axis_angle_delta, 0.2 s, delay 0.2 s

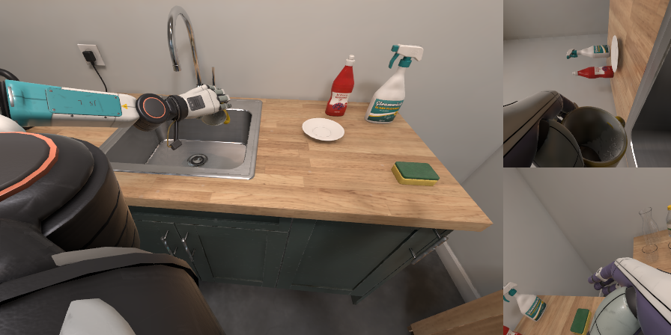R 491 -28 331, 52 74 -42, 76 -63 -18, 93, tips 15 -10 122, 21 103 119, 4 105 123, -13 105 119, -28 101 98. L 391 598 123, 61 60 -52, -79 52 -33, 74, tips 15 -2 123, 21 -94 122, 4 -87 123, -13 -86 120, -28 -86 105. Camera 95 64 440, 46 55 -69, 77 -64 0

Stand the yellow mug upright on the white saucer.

right position: 0.0 0.0 0.0
left position: 0.0 0.0 0.1; rotation: -0.97 0.00 0.24 17.8; gripper: 5.9; thumb: 0.0 -4.4 -1.0; index: 0.0 1.3 0.2; middle: 0.0 1.7 -0.2; ring: 0.0 0.3 0.0; little: 0.0 -0.1 0.0
